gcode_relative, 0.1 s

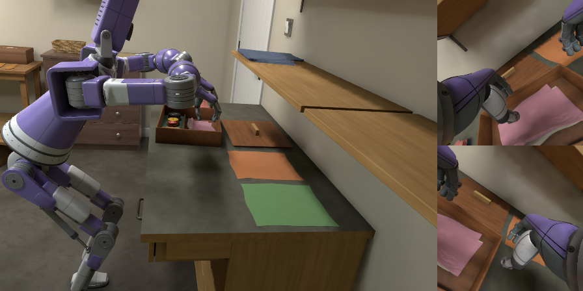R 515 40 133, 6 0 -100, 100 -5 6, 43, tips 15 18 124, 21 76 126, 4 76 126, -13 76 122. L 524 226 134, 6 0 -100, -100 5 -6, 43, tips 15 -18 124, 21 -76 125, 4 -76 126, -13 -77 122. Base. Camera 355 -1345 585, 15 91 -38, 99 -12 9

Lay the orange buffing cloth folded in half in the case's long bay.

T1 G91 G1 X9.4 Y-16.7 Z-1.1 A0.0 B0.0 C0.0 S46.3
T1 M100 (index) 0.0 1.3 0.0
T1 M100 (middle) 0.0 1.2 0.0
T1 M100 (ring) 0.0 1.2 0.0
T2 G91 G1 X7.9 Y-16.8 Z-1.0 A0.0 B0.0 C0.2 S46.8
T2 M100 (index) 0.0 -1.2 0.0
T2 M100 (middle) 0.0 -1.5 0.0
T2 M100 (ring) 0.0 -1.4 0.0
